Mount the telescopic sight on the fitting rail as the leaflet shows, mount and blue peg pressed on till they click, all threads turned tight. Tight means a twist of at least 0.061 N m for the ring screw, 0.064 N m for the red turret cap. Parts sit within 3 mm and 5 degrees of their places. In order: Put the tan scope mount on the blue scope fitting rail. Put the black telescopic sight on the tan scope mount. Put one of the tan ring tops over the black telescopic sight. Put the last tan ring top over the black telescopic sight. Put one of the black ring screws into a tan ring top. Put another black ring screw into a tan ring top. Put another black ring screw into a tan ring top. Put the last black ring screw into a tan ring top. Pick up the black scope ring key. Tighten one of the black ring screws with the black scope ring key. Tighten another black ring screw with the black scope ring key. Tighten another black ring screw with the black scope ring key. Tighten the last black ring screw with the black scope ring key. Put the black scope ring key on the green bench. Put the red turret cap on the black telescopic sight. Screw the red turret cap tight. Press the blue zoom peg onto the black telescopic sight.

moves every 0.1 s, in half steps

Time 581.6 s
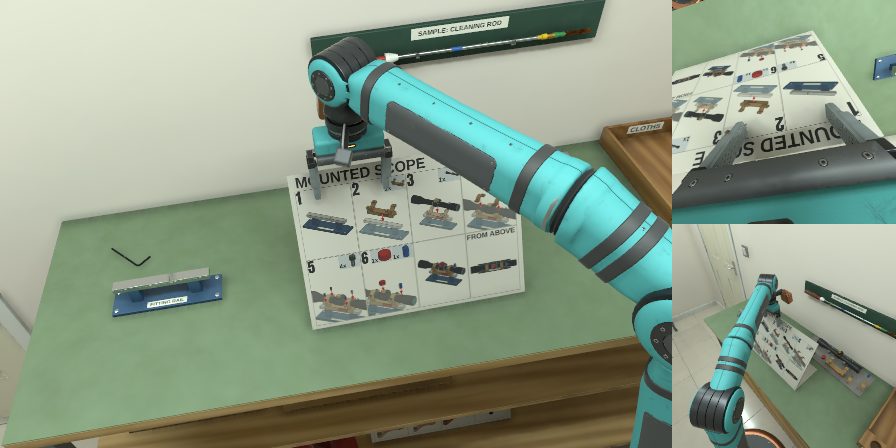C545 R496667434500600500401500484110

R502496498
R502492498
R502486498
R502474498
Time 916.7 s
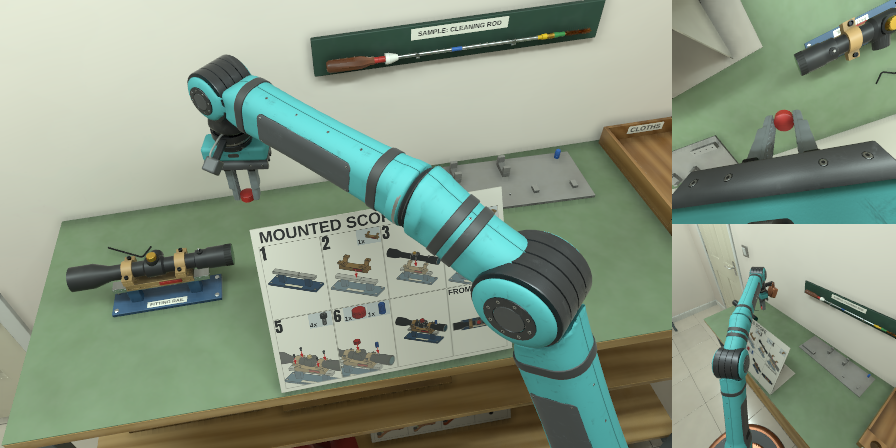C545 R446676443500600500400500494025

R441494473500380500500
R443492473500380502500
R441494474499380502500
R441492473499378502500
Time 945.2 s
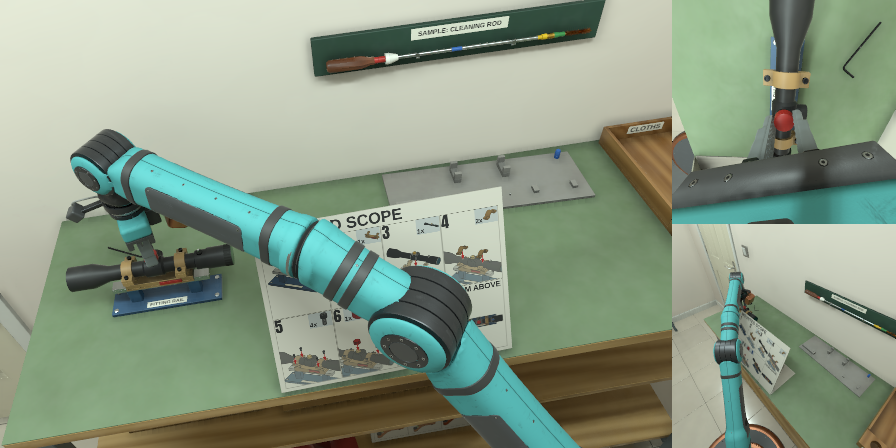C545 R399695424500600500456500590025

hold
hold
R503498499500502500517
hold
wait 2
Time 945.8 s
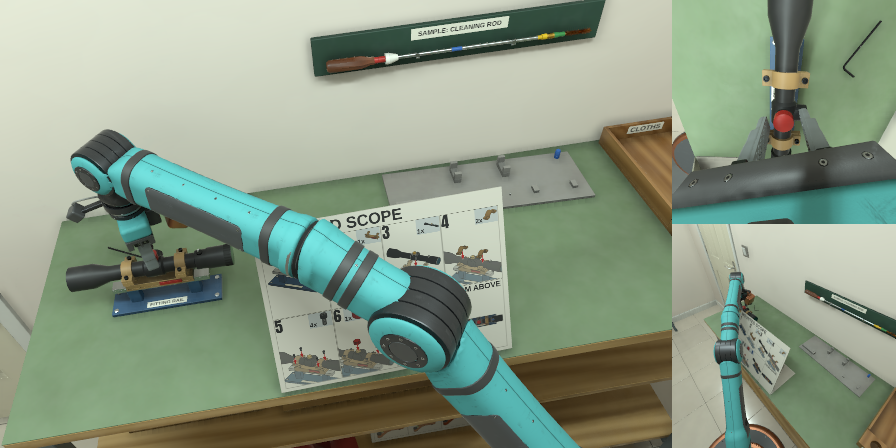C545 R399695424500600500456500590042

R504494497
hold
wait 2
R503496499500500500493
R504496500
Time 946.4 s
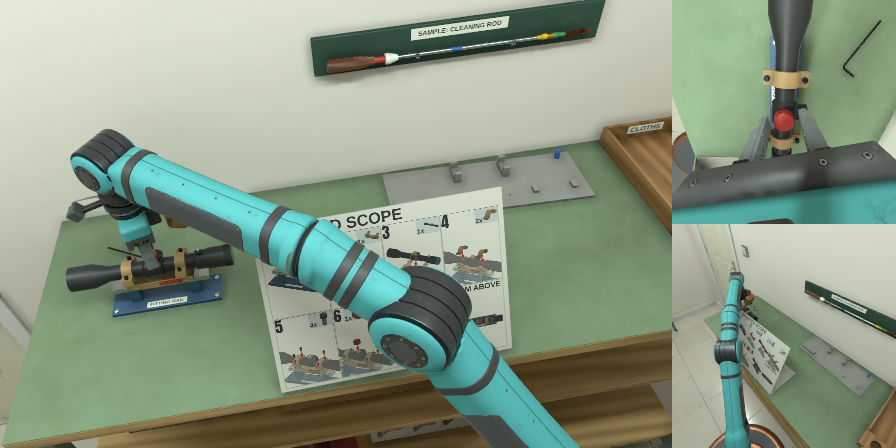C545 R399695424500600500457500590035

hold
R503496499502500501493
hold
R504496497500500500493
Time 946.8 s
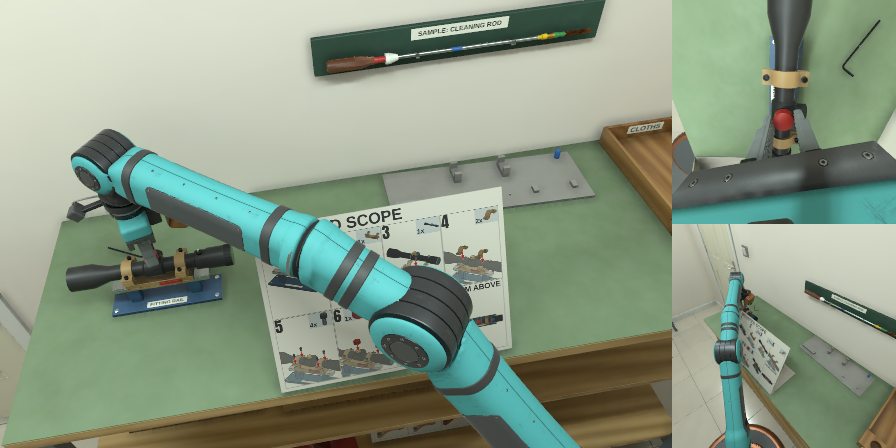C545 R400695424500600500456500590025

R504498497500500500500
R503498499500500500493
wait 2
R504498497500516500500
R504498497500532500500
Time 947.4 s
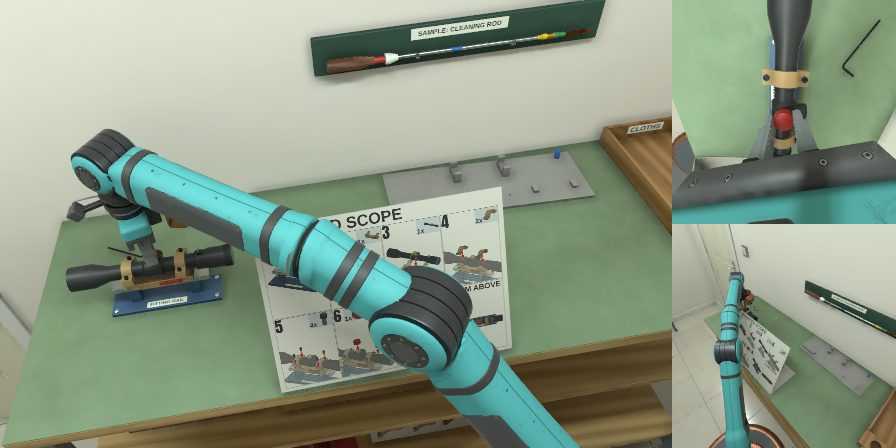C545 R400695424500600500457500590025

R504498497500546500504
R503498499500554500500
R503498499500556500500
R502496499500552500500
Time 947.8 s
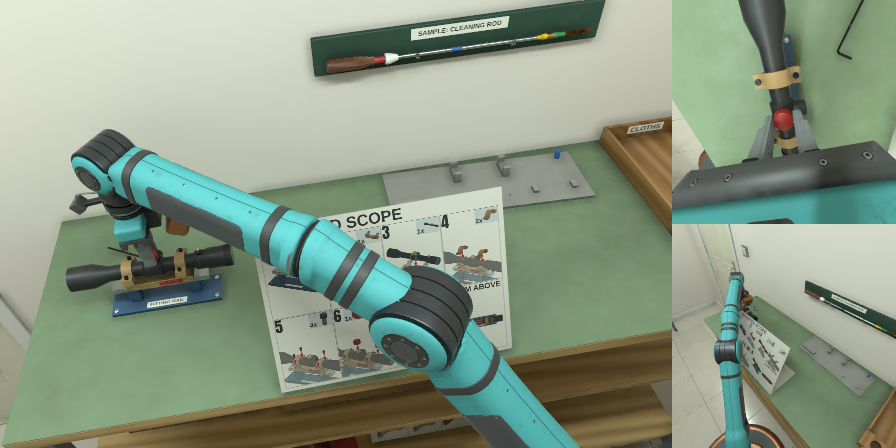C545 R400695424500600500478500598026

R502496498500538500500
hold
hold
hold
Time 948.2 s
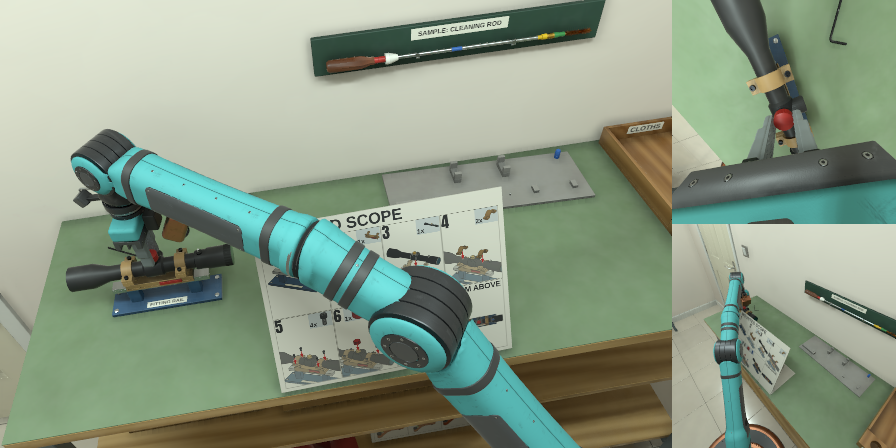C545 R400695424500600500498500600025

hold
hold
R502496498500500500517
hold
hold
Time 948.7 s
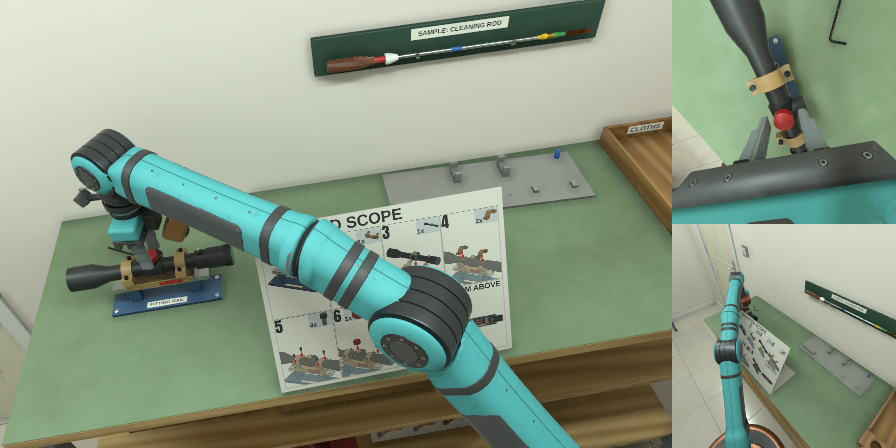C545 R400695424500600500498500600042

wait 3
R502492498
R502486498
R504474498
R506460500
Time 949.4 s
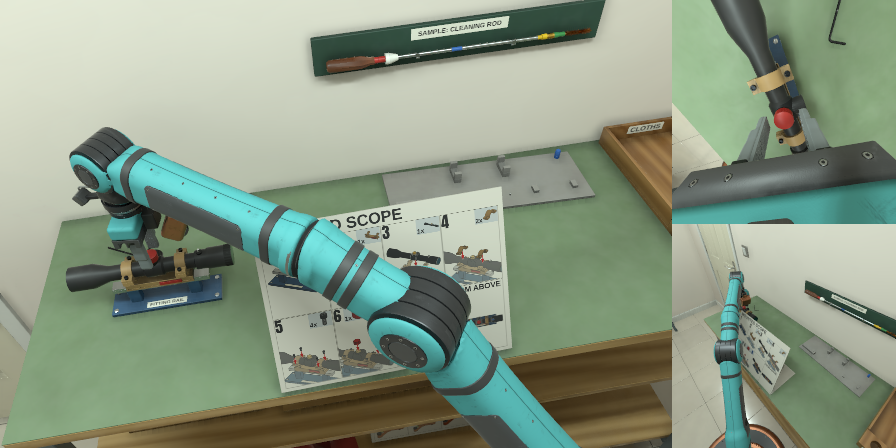C545 R400694424500600500498500600042

R518450504
R532446513502500500500
R558450523
R581460531504500500497
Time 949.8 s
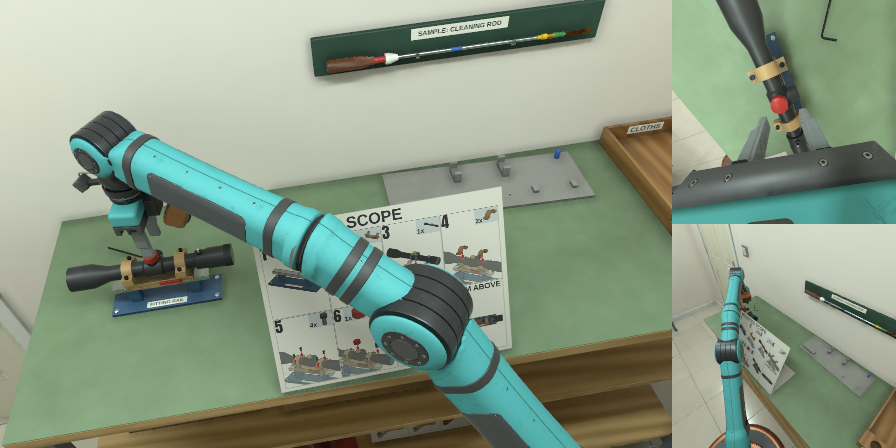C545 R403686426500600500498500600042

R611478544504498500497
R633492552
R649506559506496500500
R657514564
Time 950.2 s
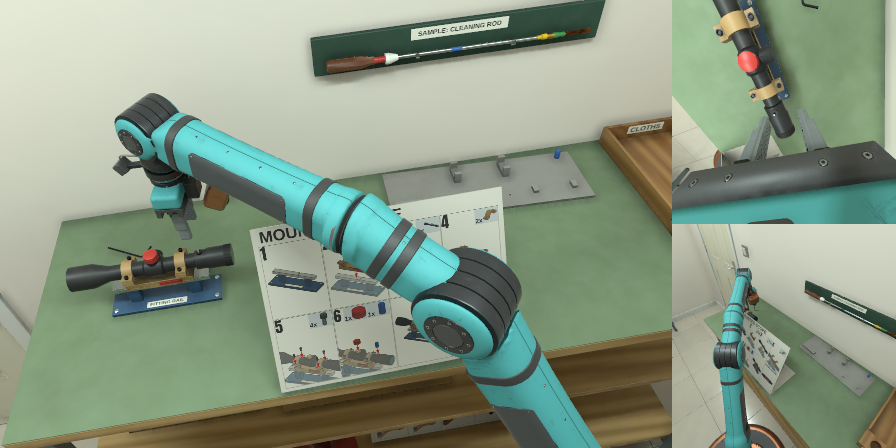C545 R422684434500600502497498600039

R658516564506496500500
R660518563506498500500
R660518564506496500500
R659518563506498500497
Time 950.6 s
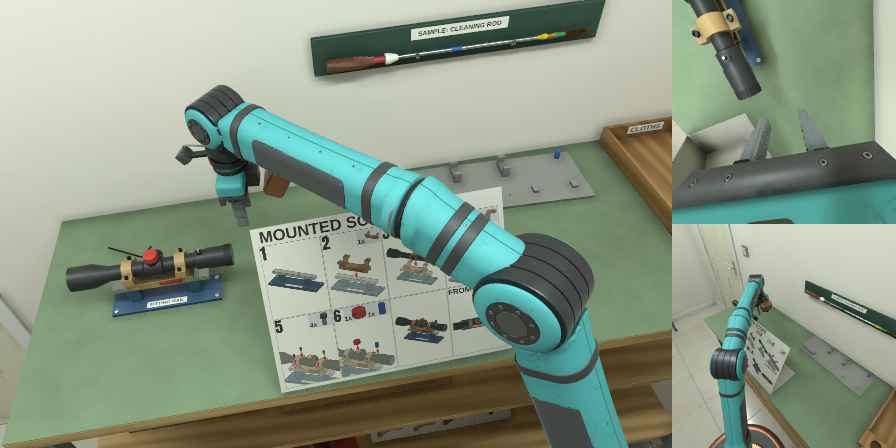C545 R444687443500600505496495600039

R659518563506496500500
R659518564506498500500
R661518565506498498500
R660518566506498498500
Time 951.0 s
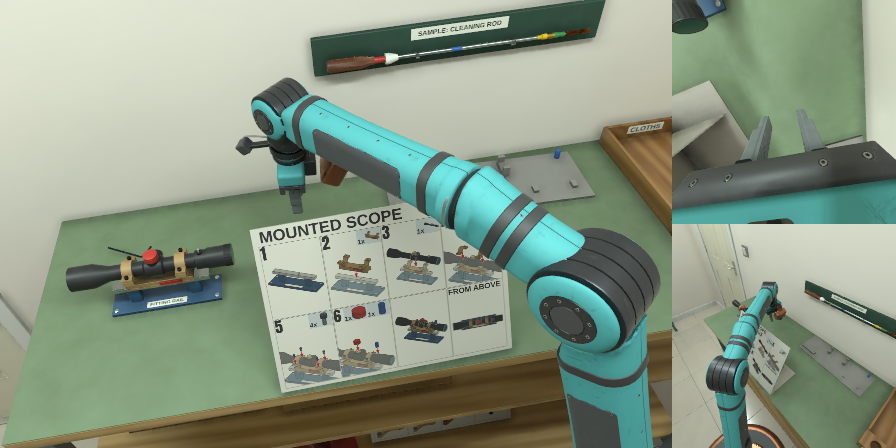C545 R471691455499600508494492600036

R660518564506496498500
R660518565506496498500
R660516564506496500500
R659516565506498500497
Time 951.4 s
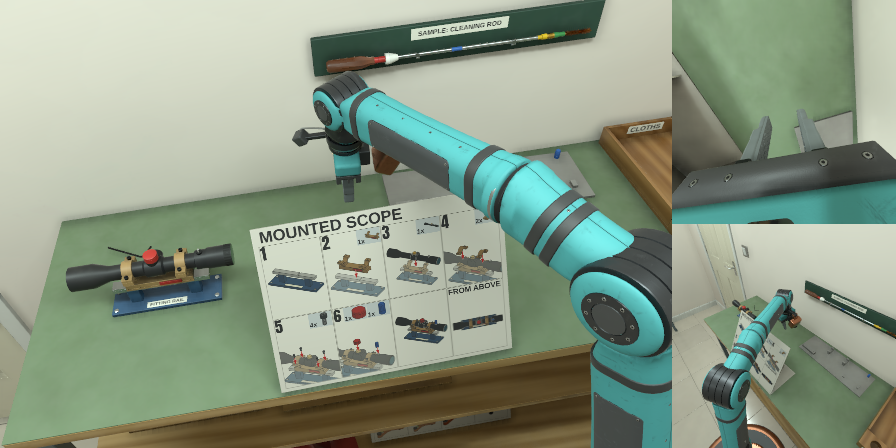C545 R496695465499599510492490599036

R659518564506498501500
R659518564506498499500
R659518564506498499500
R659518565506498499500
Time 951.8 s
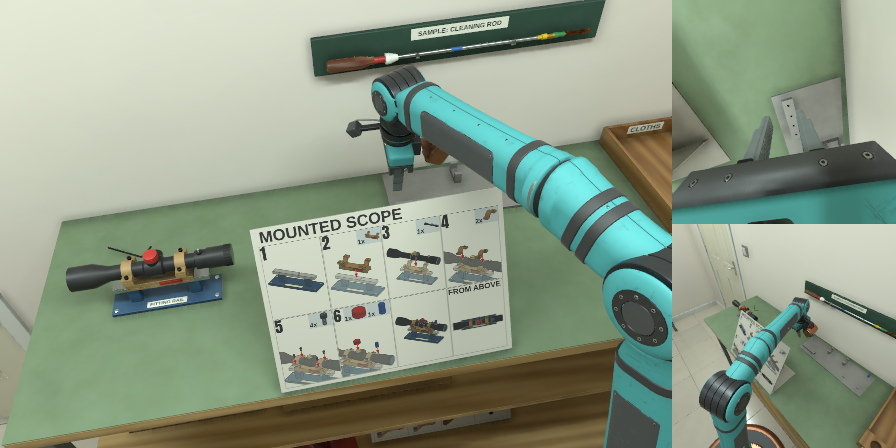C545 R521698475498599513490487599033

R660518566506498499500
R660516566506496499500
R660518565506496499500
R660518566506496501497
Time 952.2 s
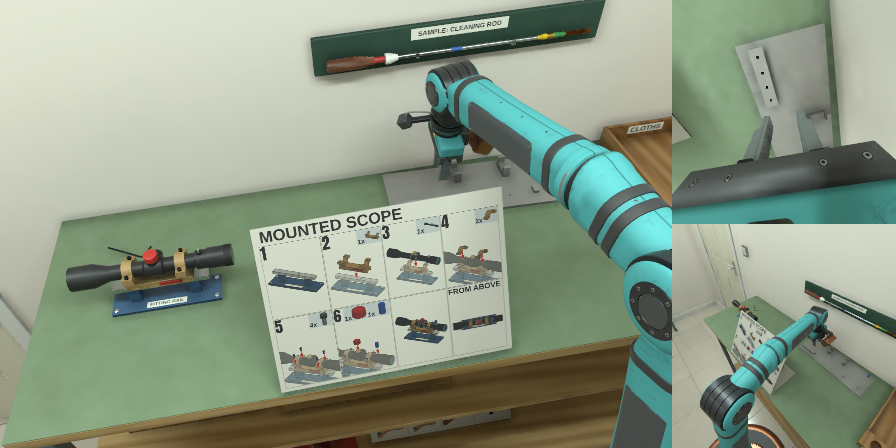C545 R546701486498599516488484598033

R659518565506498501500
R659518566506498501500
R659520567506498499500
R659520567506498499500
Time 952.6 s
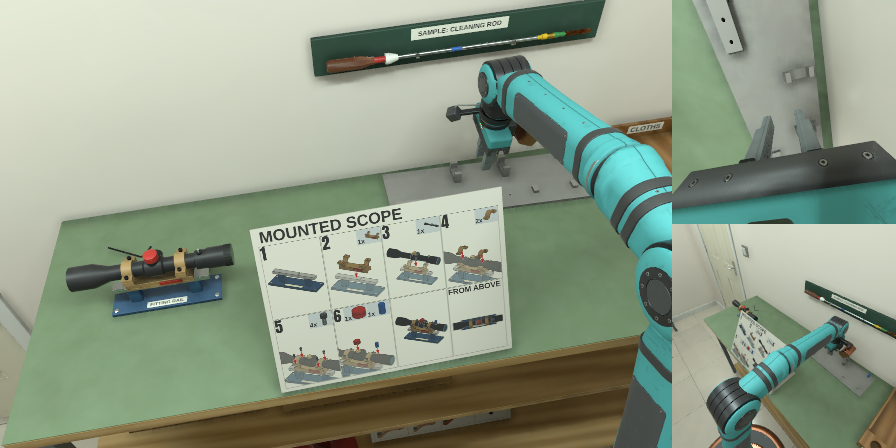C545 R571705496497598518487481597030

R659518566506498499500
R656518566506498499500
R654518566506496499500
R649516562
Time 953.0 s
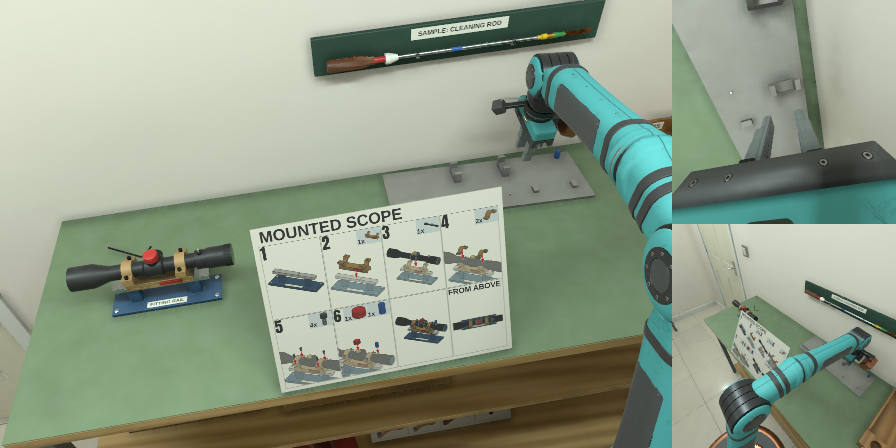C545 R596708507496598521485479597030

R631514554506498501500
R610512546504498501497
R582508533
R557506523502500498500
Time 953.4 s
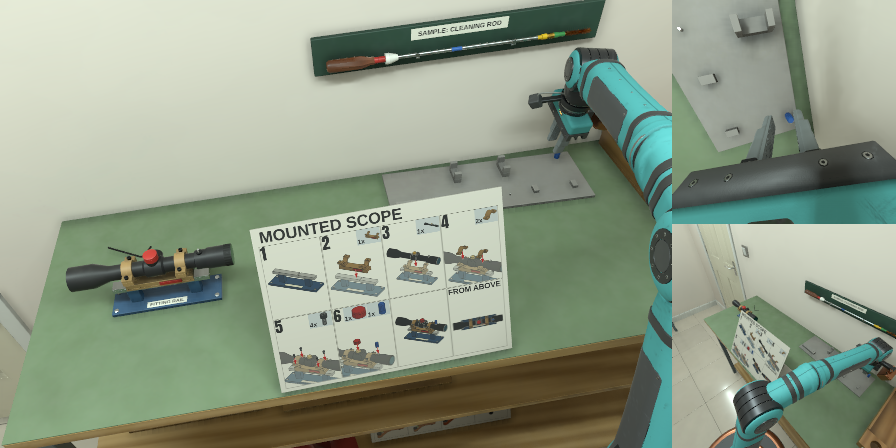C545 R613710514495597523484477596027

R530502513502500498500
R515498505
hold
hold
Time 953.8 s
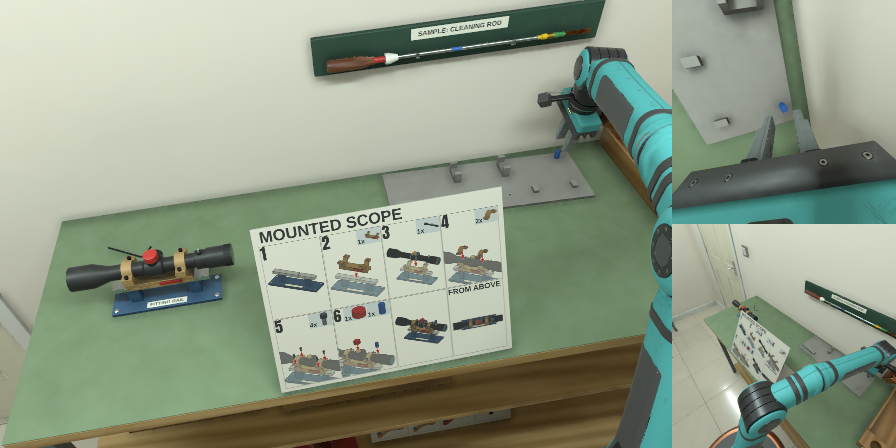C545 R619711516496597524484476596027

hold
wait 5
R494498497
hold
hold
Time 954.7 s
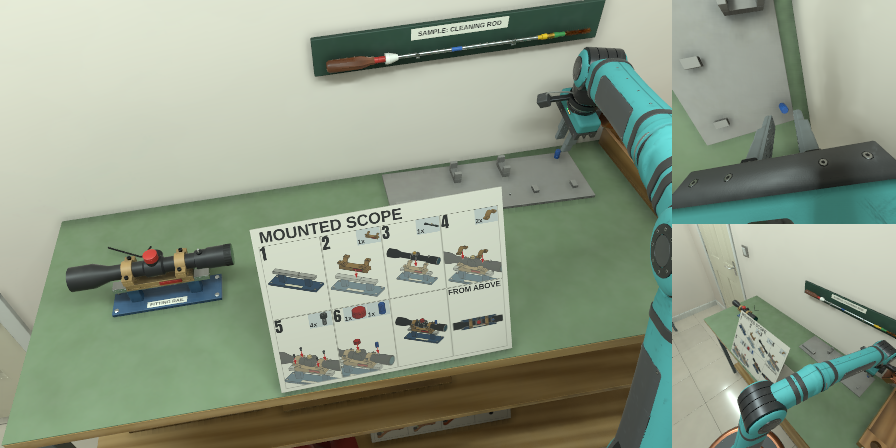C545 R618711516496597524484476596027

hold
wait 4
R498504500
R498512500500500500503
R500526502
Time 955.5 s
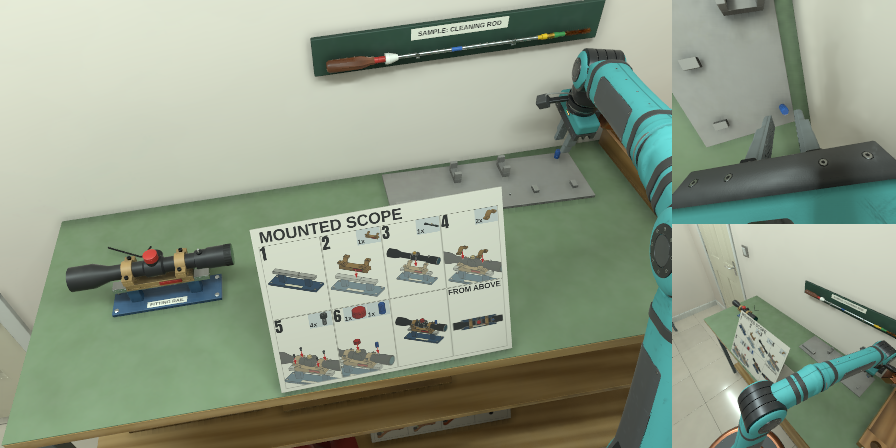C545 R618712517496597524484476596030

R499536504
R499540506
R499536506
R497528504
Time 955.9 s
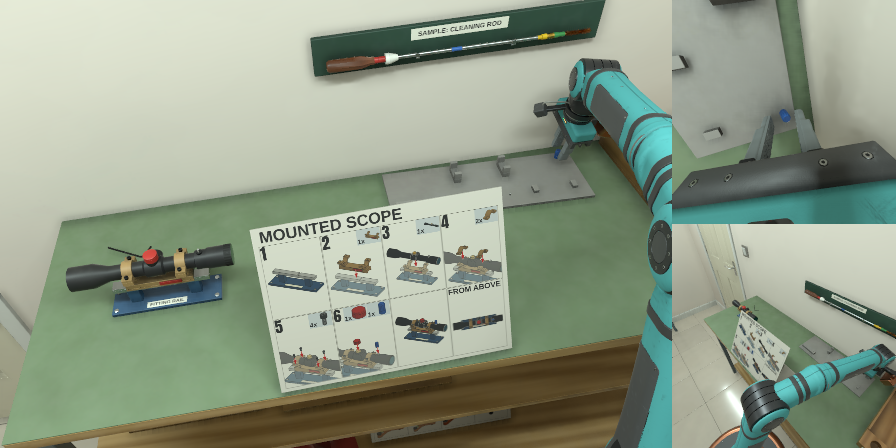C545 R618719518496597524484476596030

R498518502
hold
hold
hold
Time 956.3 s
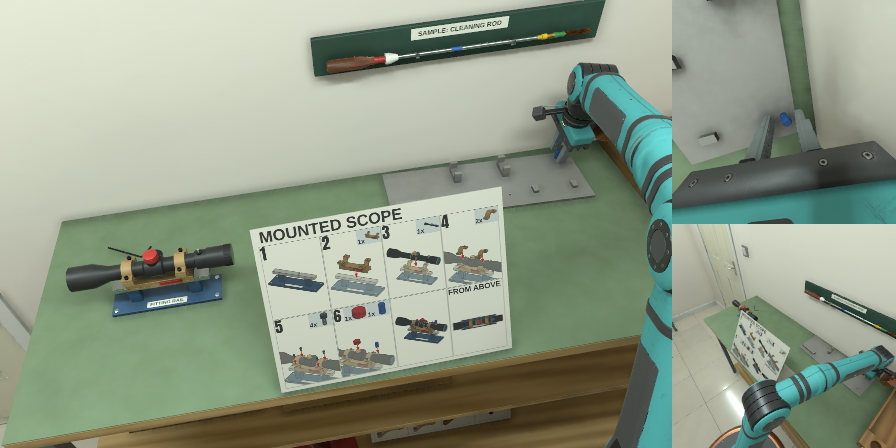C545 R618721518496597524484476596030

R500496498500500500470
hold
hold
hold
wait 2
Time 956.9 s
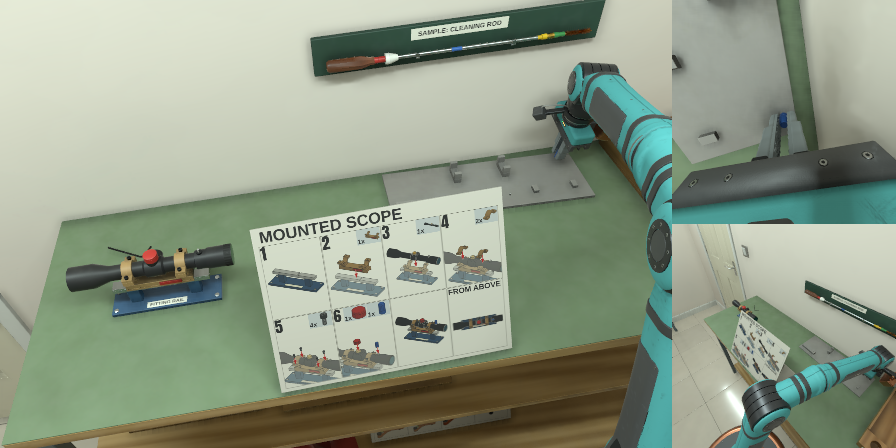C545 R618721518496597524484476596011

R499474494
R500454488
R500448488
R498460489
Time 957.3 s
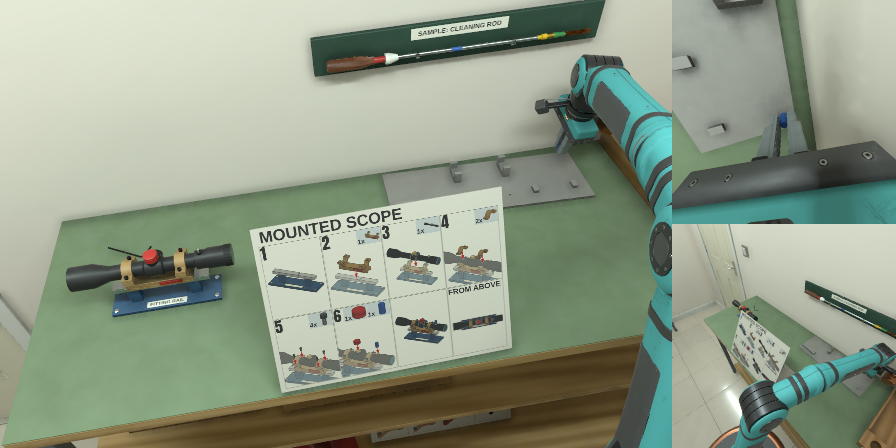C545 R619715517496597524484476596011

R489472490
R476474488
R451468476
R425466465498500500500
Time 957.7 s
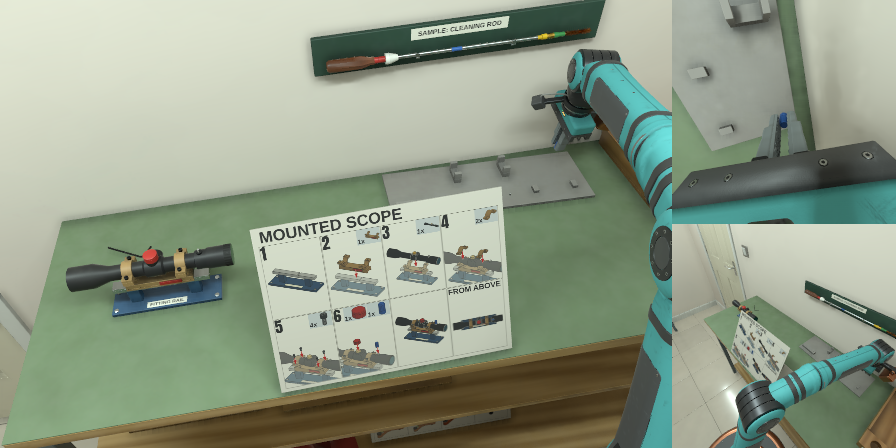C545 R614711515496597523484476596011

R395466450496500499500
R370470440
R355476431494500499500
R346476428
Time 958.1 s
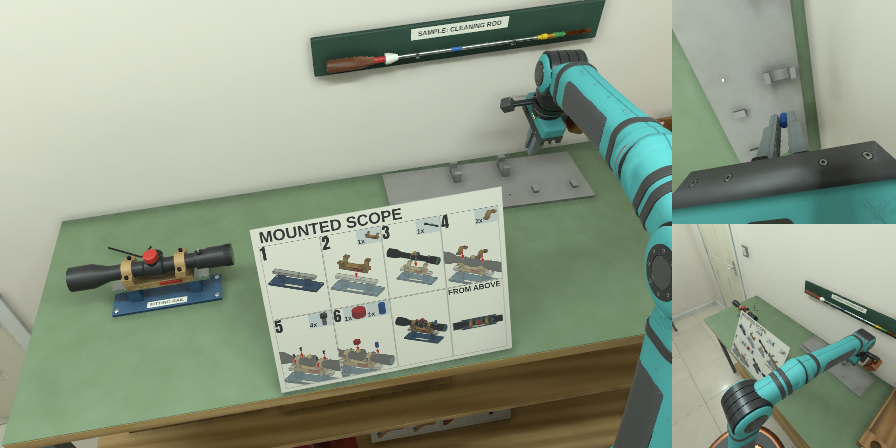C545 R594707506497598521484478596011

R342478427494500501500
R340478425494500501500
R338478425494500501500
R338478425494498499500
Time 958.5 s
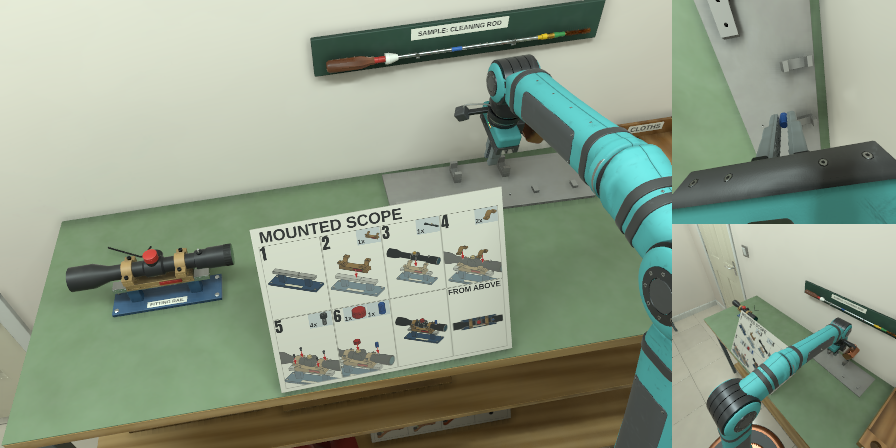C545 R572704496497598519484481597011

R338476425494500499500
R338478425494500501500
R338478424494500501500
R340478425494500501500
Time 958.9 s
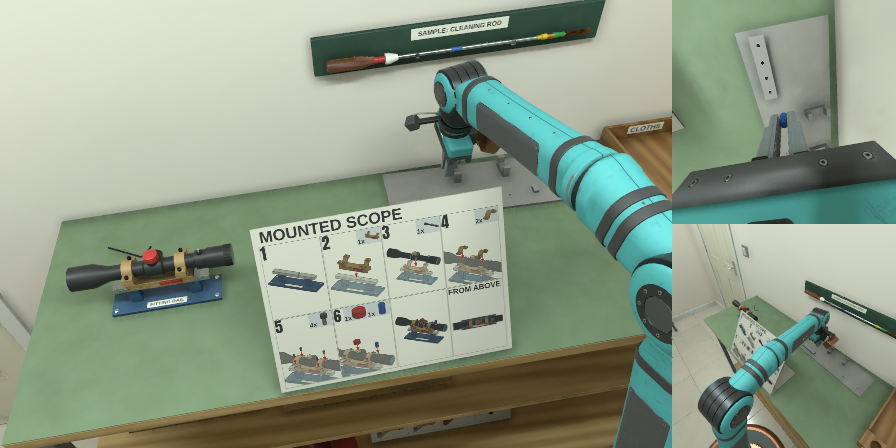C545 R544700483498599516484484597011

R340478425492498501500
R340478425
R338478425494500501500
R338478424494500501500
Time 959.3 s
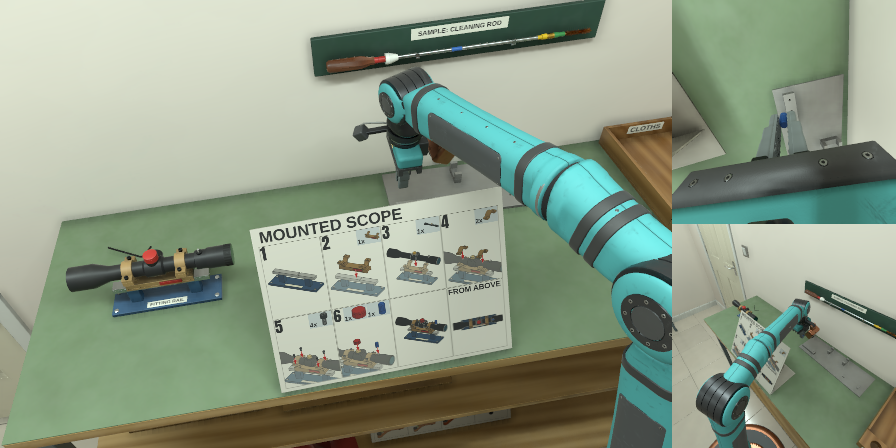C545 R521698473498599513484487598011

R338478424494500501500
R340478425492500501500
R340476425
R340478427494500501500
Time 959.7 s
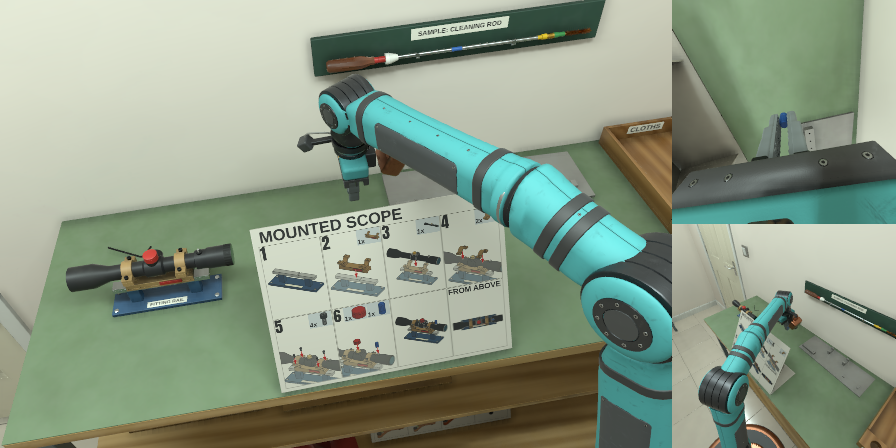C545 R493694460499600509484491598011

R340478425494500501500
R340478425494500501500
R340478425494498501500
R340478425492498501500
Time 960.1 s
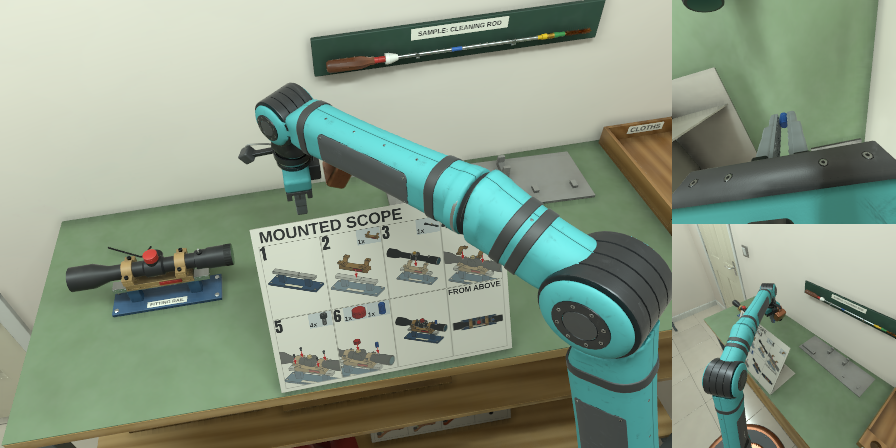C545 R467691448499600506484493598011

R340478427
R340478427494500499500
R342478427494500499500
R348478430494500501500
